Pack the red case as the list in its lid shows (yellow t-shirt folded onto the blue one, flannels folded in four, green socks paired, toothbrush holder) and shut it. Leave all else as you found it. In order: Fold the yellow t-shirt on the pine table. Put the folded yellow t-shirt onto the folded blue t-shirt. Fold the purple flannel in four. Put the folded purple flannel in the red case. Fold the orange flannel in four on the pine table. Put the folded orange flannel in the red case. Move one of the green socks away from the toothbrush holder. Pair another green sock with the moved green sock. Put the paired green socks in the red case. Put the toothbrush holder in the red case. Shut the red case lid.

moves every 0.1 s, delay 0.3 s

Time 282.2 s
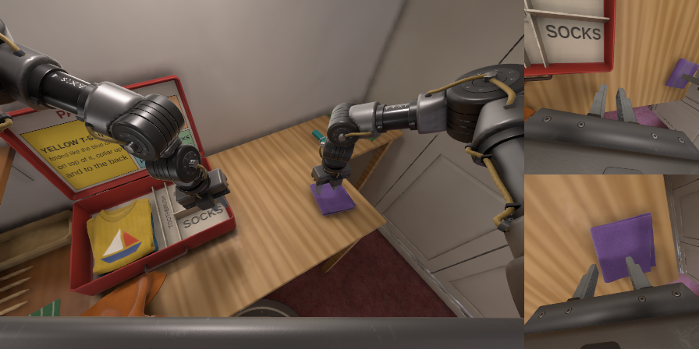C551 R557658359511599503596489526055e593553334 L473627327523597512593474527018e404531329 E500552

R496513498501500495500
R497512499501500497500
R500511500501500499503
R501510500
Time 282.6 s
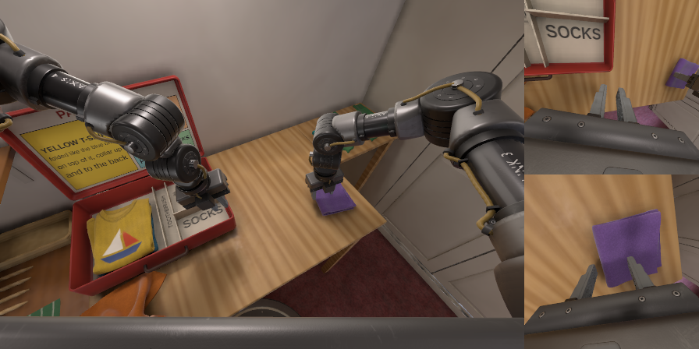C551 R555663358518598504595481525055e585557335 L473627326523597512593475527018e404531329 E500552

R501509499
R500508500
R499507500
R499506500e500510499
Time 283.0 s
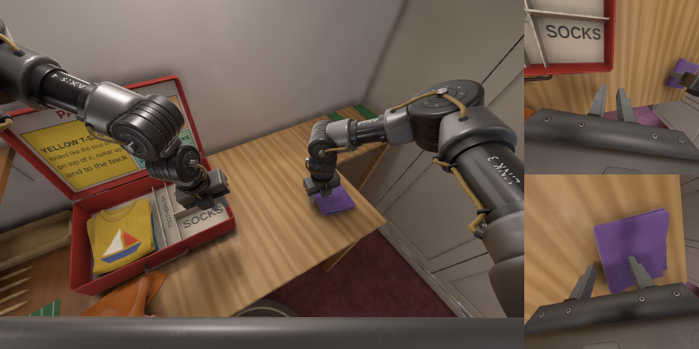C551 R555668358519598505595480525058e584561335 L473627326523597512593475527018e404531329 E500552

R500505499e501511499
R501504500e501509499
hold
R500501500
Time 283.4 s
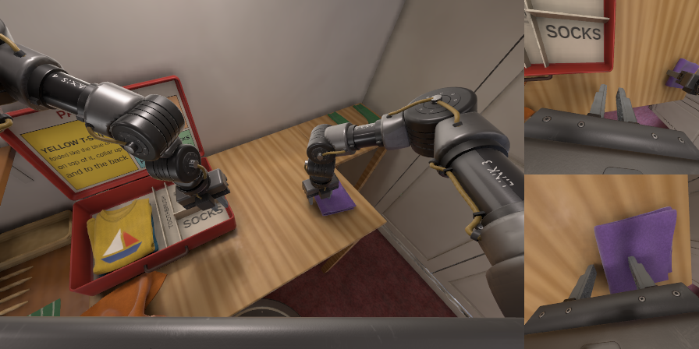C551 R555671358520598505595480525058e584564335 L473627327523597512593474527018e404531329 E500552

hold
hold
R502502500500499498493
R504503500500499496487
R504502500501500496500
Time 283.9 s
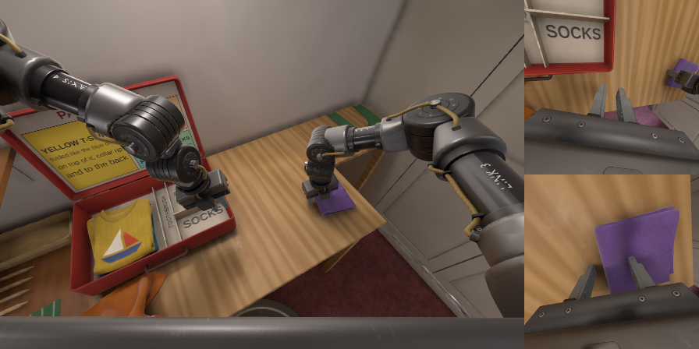C551 R555671358519598505595480525058e584566335 L473627327523597512593474527018e404531329 E500552

R506503500501500496483
R505502501501500496500
R505501501501500496492
R506501502
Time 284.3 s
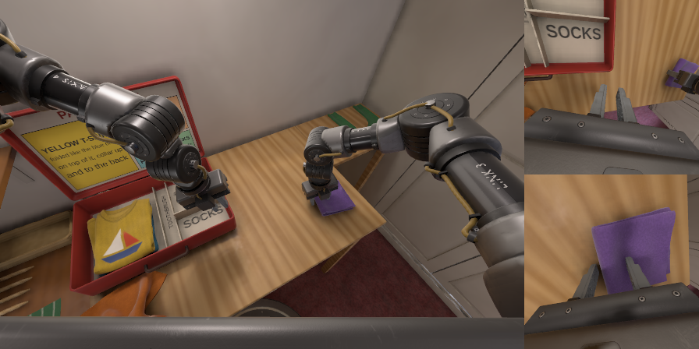C551 R556672358524597506593475526040e582566335 L473627327523597512593474527018e404531329 E500552

R503501501500500499494
R504500501500500501500
R503500501499500504493
R504500501498500507500
